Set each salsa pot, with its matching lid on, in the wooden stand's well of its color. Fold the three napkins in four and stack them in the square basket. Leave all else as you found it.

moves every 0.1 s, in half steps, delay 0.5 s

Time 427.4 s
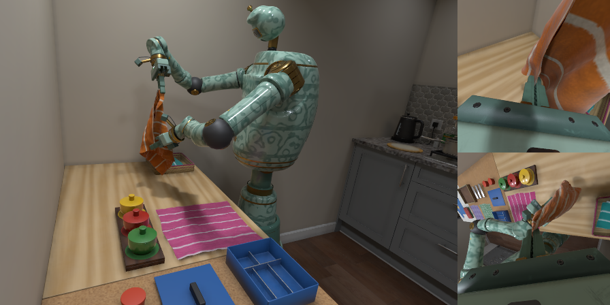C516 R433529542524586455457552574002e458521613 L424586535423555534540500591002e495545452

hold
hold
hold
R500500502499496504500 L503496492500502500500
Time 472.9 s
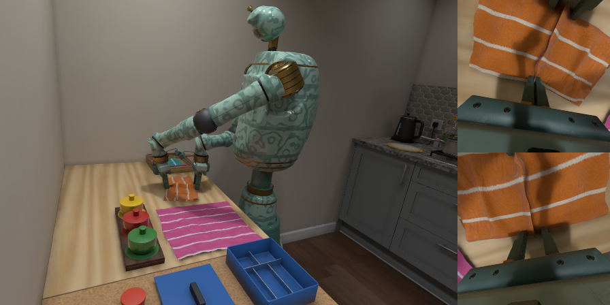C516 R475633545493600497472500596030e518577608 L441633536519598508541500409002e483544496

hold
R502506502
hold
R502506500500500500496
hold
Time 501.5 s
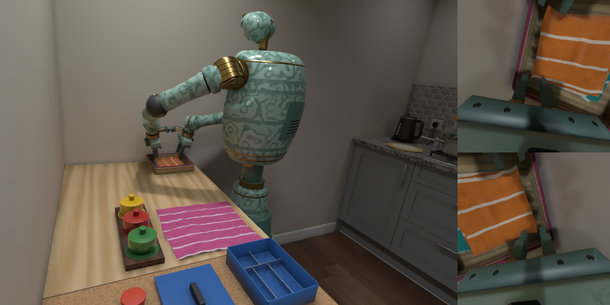C516 R439620629465591522459464584025e521555649 L409620613501591541548536420025e431540530

R512470476491500494500 L512470478489502494500
R512470478489500494500 L512470476489500494500
R511472480489498494500 L511470480491500494500e487474492
R511476480491498494503 L509474481491502494503
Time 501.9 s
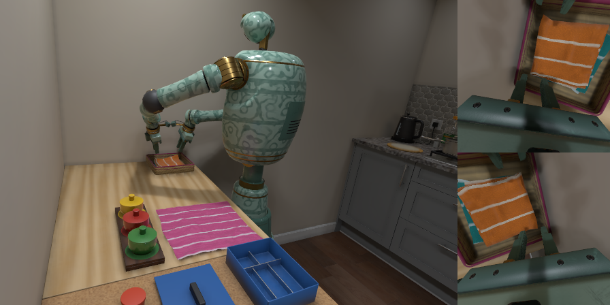C516 R440613626467593517458469585030e522554651 L411613610503593537548531418028e428535526

R509482485 L507482485492502497500
R504486490496500497500 L506488491
L505494495498500498500
hold
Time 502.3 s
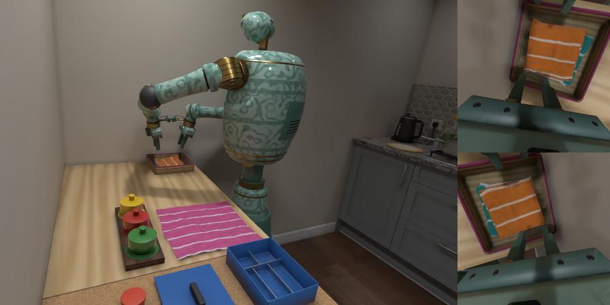C516 R443606621471595510456478587033e522553652 L413606605507595530549523416033e426531523

L500498500
hold
R502498498
hold
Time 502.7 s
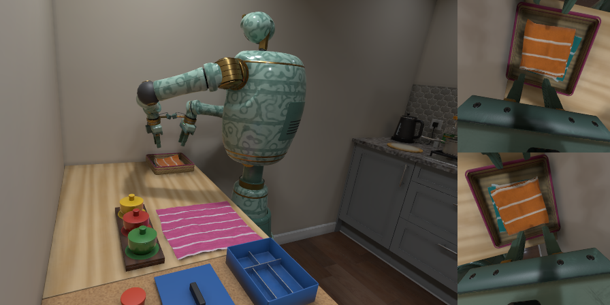C516 R444602618473596506455482588036e521553653 L414603602509596526548518414036e425527522

B500500502
B499501507
B499503515
B498504524
B497505532
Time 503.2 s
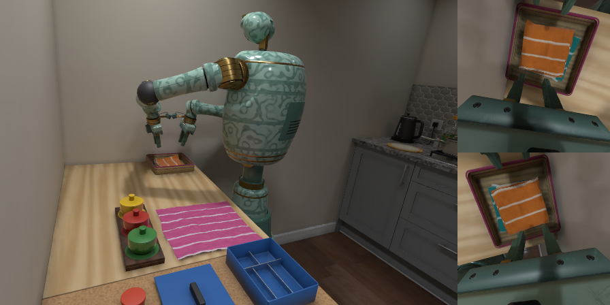C516 R444603619473596506455482588036e521553653 L414602602510596525549517414036e424527522

B496507540
B495508547
B495509553
B494510560
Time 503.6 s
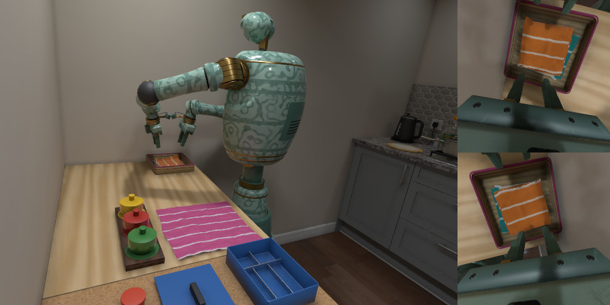C516 R443602616473596505453482587036e519553651 L414602599509596525550517415036e425527519

B494511566
B493511570
B493512574
B492512578
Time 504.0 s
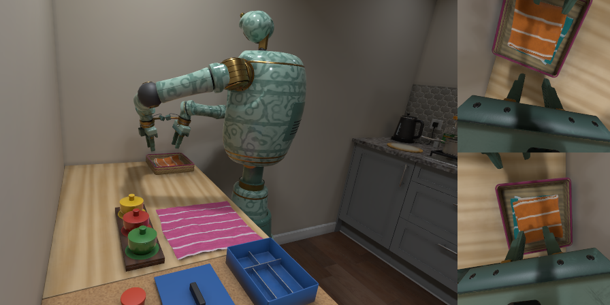C516 R438602601473596502443482581036e509553645 L410602581506596526560517422036e431527502

B492513580
B492513582
B492513582
B492513582
